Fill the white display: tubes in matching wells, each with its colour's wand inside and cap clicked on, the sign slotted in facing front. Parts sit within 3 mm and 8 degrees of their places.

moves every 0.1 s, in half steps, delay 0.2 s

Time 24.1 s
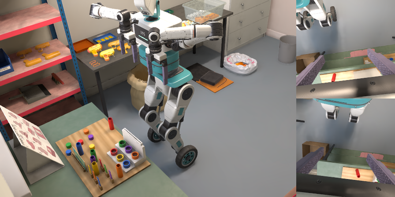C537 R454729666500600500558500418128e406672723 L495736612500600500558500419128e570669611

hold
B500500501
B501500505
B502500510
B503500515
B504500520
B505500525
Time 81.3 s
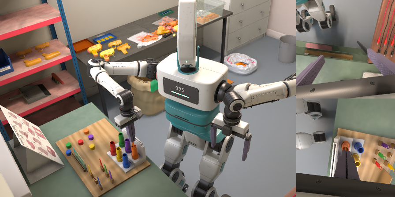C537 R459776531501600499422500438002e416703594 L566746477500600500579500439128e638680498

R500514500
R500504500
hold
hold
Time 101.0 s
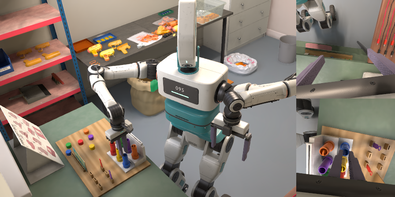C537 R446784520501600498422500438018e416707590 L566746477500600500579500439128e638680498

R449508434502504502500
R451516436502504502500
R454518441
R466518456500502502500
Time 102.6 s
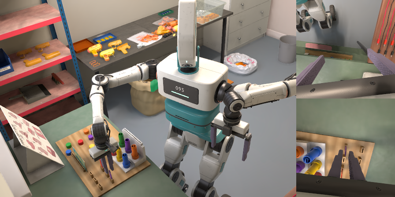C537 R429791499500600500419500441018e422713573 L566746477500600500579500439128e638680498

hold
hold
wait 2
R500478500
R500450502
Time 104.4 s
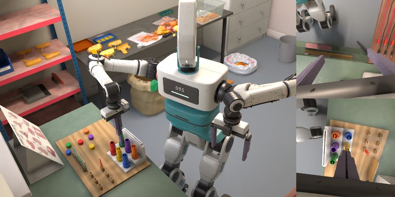C537 R446759535499600500421499438002e416697605 L566746477500600500579500439128e638680498

R510512519
hold
hold
hold
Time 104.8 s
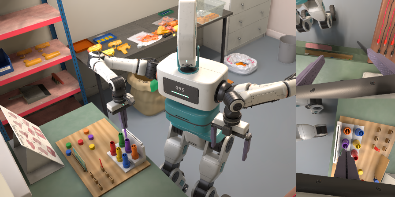C537 R450761543499600501421500438002e415697609 L566746477500600500579500439128e638680498

R500508500
R500518498
R498526498
R498530500
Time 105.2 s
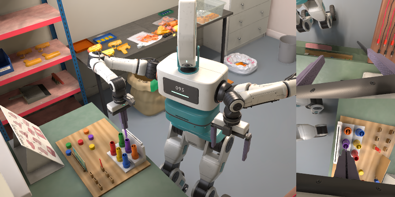C537 R450762543499600501421500438002e415698608 L566746477500600500579500439128e638680498

R500542502496500498500
R498554502494500495500
R498560502
R500558500
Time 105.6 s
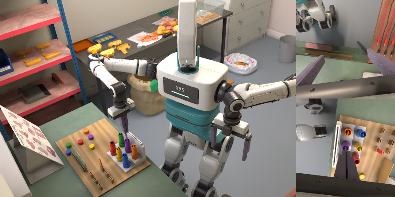C537 R449772543501600499421500438002e414703610 L566746477500600500579500439128e638680498

R500546500
R500530500498500500516e500506500
R500514500
hold
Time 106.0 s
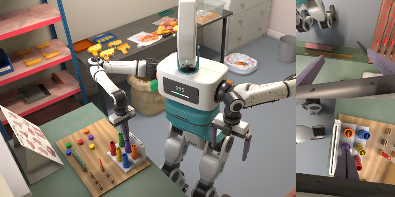C537 R449782543502600498421500438002e413707610 L566746477500600500579500439128e638680498

R500500500
hold
hold
hold
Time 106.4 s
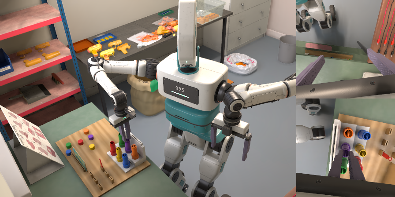C537 R449782543502600498421500438018e413706610 L566746477500600500579500439128e638680498

hold
R496484498
R487472491
R464474476
R444484460502502500500
R427496448
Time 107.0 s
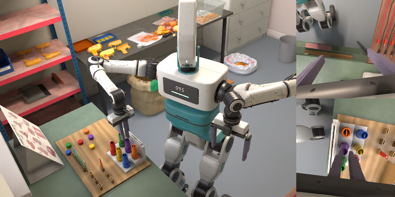C537 R446778540502600498421500438018e413705610 L566746477500600500579500439128e638680498

R422504443502502502500
R419512445500504504500e504500462
R419518445500504504500
R425526448500504502500
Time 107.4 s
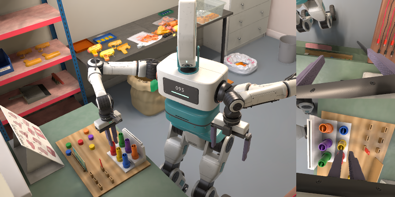C537 R429778529501600500420501440018e414706602 L566746477500600500579500439128e638680498

R436534455
R457536469
R479534486
R492522495
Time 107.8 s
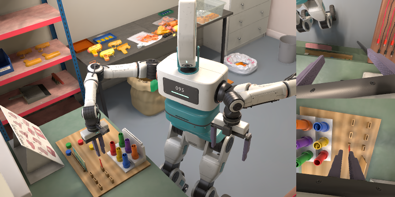C537 R416785519501600500419501442018e415709594 L566746477500600500579500439128e638680498

R498508498500500502500
R500500500
hold
hold
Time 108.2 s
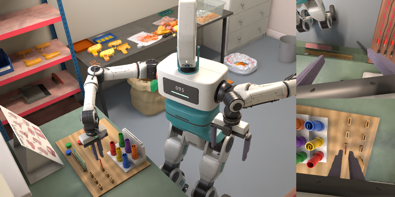C537 R415788519500600500419500442018e415711593 L566746477500600500579500439128e638680498

hold
R500508500
R500518500
R500520500
R500514498500500500482
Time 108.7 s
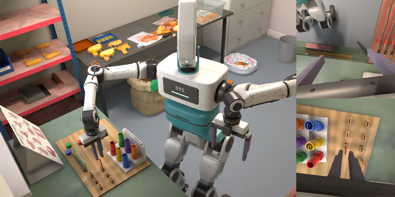C537 R415789519500600500419500442018e415711593 L566746477500600500579500439128e638680498

R500508498
R500504500
hold
hold
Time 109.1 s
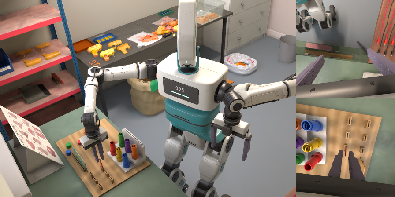C537 R415792519500600500419500442018e415712593 L566746477500600500579500439128e638680498

hold
hold
hold
R500474500
R502446502
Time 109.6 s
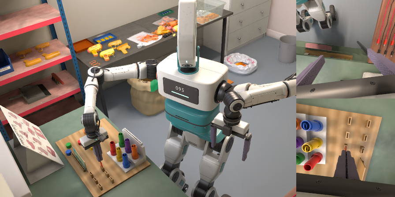C537 R415792519500600500419500442002e415712593 L566746477500600500579500439128e638680498

R510424517
R518418536500498500500
R530424560500496500500e496466556
R540436579502496500500e497472568
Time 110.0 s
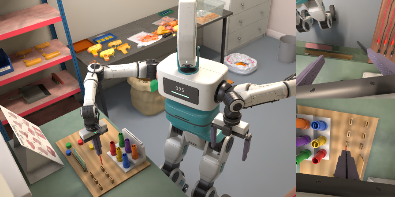C537 R417777522500600499419499441002e414707598 L566746477500600500579500439128e638680498

R543450585504496500500e498482572
R541464583e501490568
R533486564502498498500
R522506541502498498500
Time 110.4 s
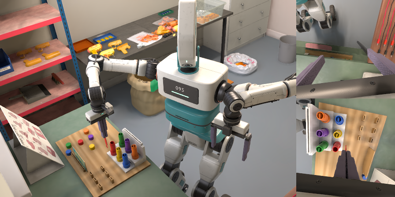C537 R426765540498600500421499439002e414702614 L566746477500600500579500439128e638680498

R510510519
hold
hold
hold
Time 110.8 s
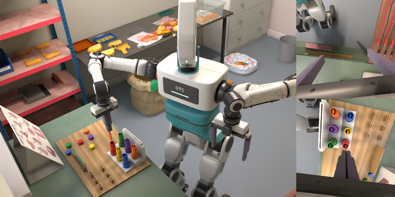C537 R429766545499600501421500438002e414703618 L566746477500600500579500439128e638680498

R500510500
R498518500
R498524500
R500530500500500498500
R500544500498500498500
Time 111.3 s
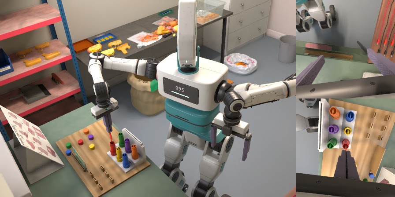C537 R428769545499600501421500438002e414704618 L566746477500600500579500439128e638680498

R498554502494500495500
R500560502
R500558500
R500546500
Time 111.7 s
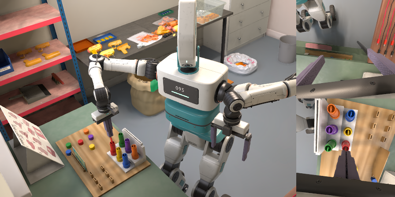C537 R428779546502600499421501438002e413709620 L566746477500600500579500439128e638680498

R500530500500500500516
R500514500
hold
hold
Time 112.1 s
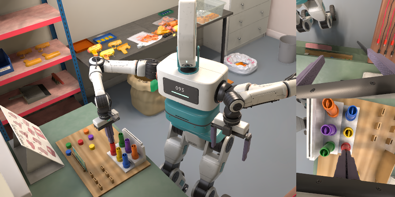C537 R428788545502600499421501438002e413712620 L566746477500600500579500439128e638680498

R500500500
hold
hold
hold
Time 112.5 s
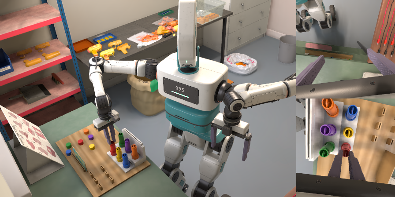C537 R428788545502600499421501438018e413712620 L566746477500600500579500439128e638680498

R494482503500500500529
R483466508e502486514
R458474520e505490529
R430492535e507500545
R413510545
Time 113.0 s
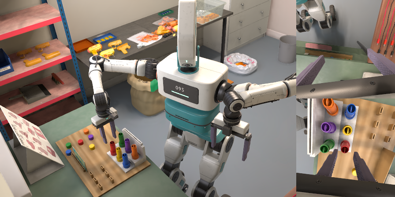C537 R424783548502600498421500438047e413710623 L566746477500600500579500439128e638680498

R406520548502500502500
R404528548
R407532546
R407536546
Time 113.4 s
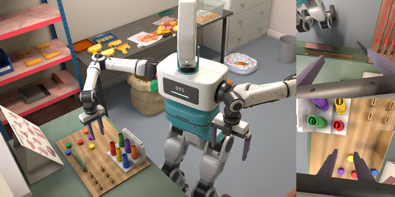C537 R404787558502600499421501438047e415713632 L566746477500600500579500439128e638680498

R408540546
R415546543502500504500
R425550538
R447548524
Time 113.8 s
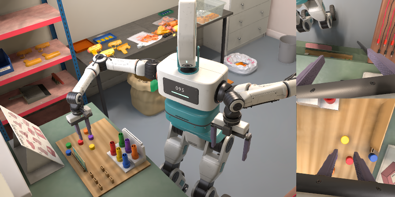C537 R384796568501600500421501438047e415717635 L566746477500600500579500439128e638680498

R470540513
R489522505e500498496
hold
hold
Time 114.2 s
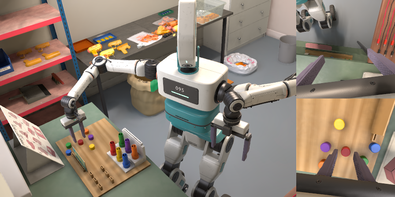C537 R376804572500600500421500438047e415718634 L566746477500600500579500439128e638680498

hold
R500514498
R502528498
R502532498
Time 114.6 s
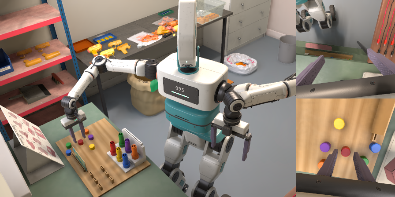C537 R377805571500600500421500438047e415718633 L566746477500600500579500439128e638680498

R500528500500500500475
R500518500
R500510500
hold
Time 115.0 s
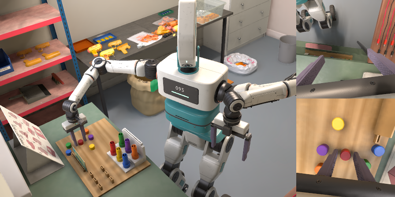C537 R377811571500600500421500438047e414720632 L566746477500600500579500439128e638680498

hold
hold
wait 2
R506476497500500500490
R517450492
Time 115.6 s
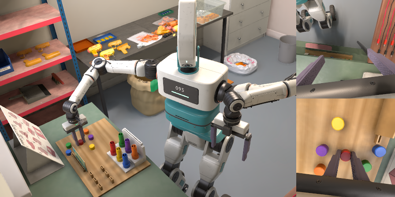C537 R377811571500600500421500438029e414720632 L566746477500600500579500439128e638680498

R540434480
R562432468
R577436462
R585444459
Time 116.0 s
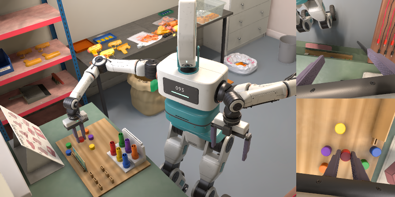C537 R383800568499600499421499438029e415717635 L566746477500600500579500439128e638680498

R591452456e496482481
R592458454e495478475
R592462454e493478467
R593466454
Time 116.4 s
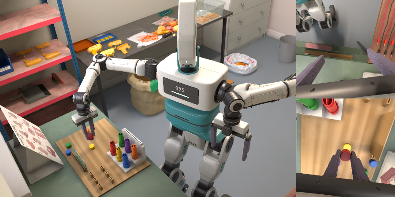C537 R402788559499600500421499438029e415713632 L566746477500600500579500439128e638680498

R592472454
R585484457
R564502469
R536516482
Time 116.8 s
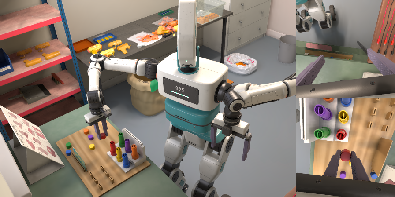C537 R422782549499600500421499438029e413709622 L566746477500600500579500439128e638680498

R515516492
hold
hold
hold
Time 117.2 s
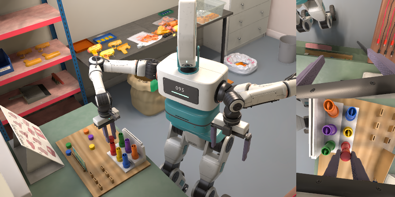C537 R429784545500600500421500438029e413710618 L566746477500600500579500439128e638680498

R500510502
R500520502
R500524500
R500522500
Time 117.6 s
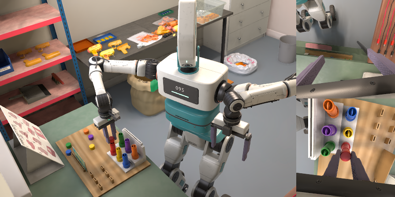C537 R429786545500600500421500438029e413711618 L566746477500600500579500439128e638680498

R500526500
R500530500e500500496
R500532500e498506498
R500544502e498512496
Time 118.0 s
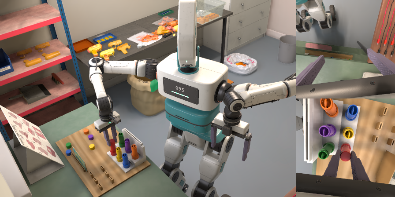C537 R429790545500600500421499438029e412711618 L566746477500600500579500439128e638680498

R498546504e498514500
R498540504e500512498
R497524506e500508502
R499508506e500504504
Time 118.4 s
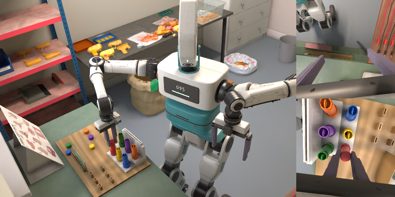C537 R429790545500600499422499438030e412711617 L566747477500600500579500439128e638680498

R500494504
R500482504
R500482502
hold
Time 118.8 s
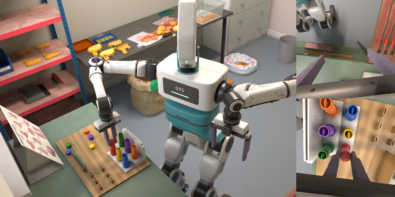C537 R429789545500600499421500438029e413711618 L566747477500600500579500439128e638680498

R500498502
hold
R500500502
R500508502
R500518502502500500517
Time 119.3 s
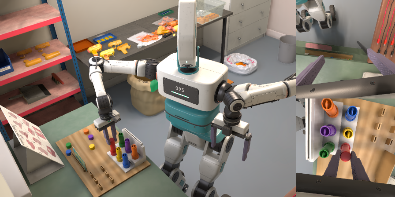C537 R429787545500600499421499438029e413711618 L566746477500600500579500439128e638680498

R500516502
hold
hold
R500502500
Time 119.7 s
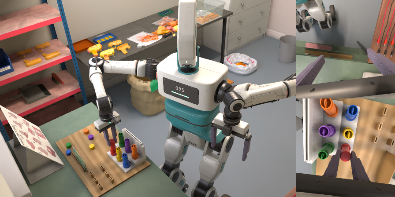C537 R429790545500600499421500438033e412712618 L566746477500600500579500439128e638680498

hold
hold
hold
R498480500
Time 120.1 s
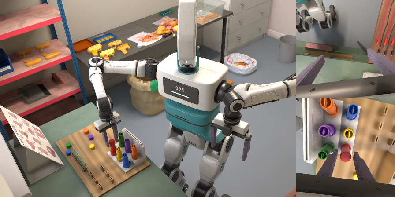C537 R429790545500600500421500438046e412712618 L566746477500600500579500439128e638680498

R494458501
R474452503
R447462506
R421478508
